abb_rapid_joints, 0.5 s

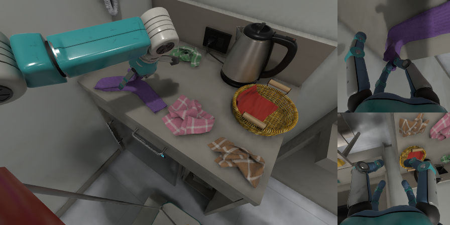R joints 27 44 -43 134 37 -99 38, 360 -198 413, 33 8 -94, 82 48 33, 59, tips 0 -36 123, 37 0 123, 0 36 123, -37 0 123. L joints 19 18 -29 81 -8 -97 113, 438 342 242, 15 54 -83, -3 -84 -55, 0, tips 0 4 124, 75 0 122, 0 -8 124, -76 0 122. Torso joints 641. Base. Head 31 54. Camera 138 38 595, 50 30 -81, 52 -85 0
T_ROB_R: MoveAbsJ [27.1,43.6,-43.1,133.5,37.5,-99.1,38.2], vmax, fine, tool0;
T_ROB_R: g_MoveTo 59.1;
T_ROB_R: Set_thumb [0.0,-36.4,123.4];
T_ROB_R: Set_index [36.9,0.0,122.7];
T_ROB_R: Set_middle [0.0,36.1,122.9];
T_ROB_R: Set_ring [-36.9,0.0,122.7];
T_ROB_L: MoveAbsJ [18.7,18.0,-29.0,81.1,-8.3,-96.9,113.5], vmax, fine, tool0;
T_ROB_L: g_MoveTo 0.0;
T_ROB_L: Set_thumb [0.0,3.6,124.1];
T_ROB_L: Set_index [75.2,0.0,121.8];
T_ROB_L: Set_middle [0.0,-8.2,123.9];
T_ROB_L: Set_ring [-75.7,0.0,121.9];
Set_torso [640.7];
Set_base [0.0,0.0,0.0];
Set_head [31.4,54.5];

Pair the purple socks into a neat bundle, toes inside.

T_ROB_R: g_MoveTo 59.2;
T_ROB_R: Set_thumb [0.0,-36.4,123.3];
T_ROB_R: Set_index [37.2,0.0,122.7];
T_ROB_R: Set_middle [0.0,36.5,123.0];
T_ROB_R: Set_ring [-37.2,0.0,122.7];
T_ROB_L: MoveAbsJ [18.8,14.2,-28.2,77.3,-9.3,-95.5,118.2], vmax, fine, tool0;
T_ROB_L: g_MoveTo 0.3;
T_ROB_L: Set_thumb [0.0,-27.7,97.5];
T_ROB_L: Set_index [75.6,0.0,122.0];
T_ROB_L: Set_middle [0.0,31.3,84.7];
T_ROB_L: Set_ring [-75.6,0.0,122.0];
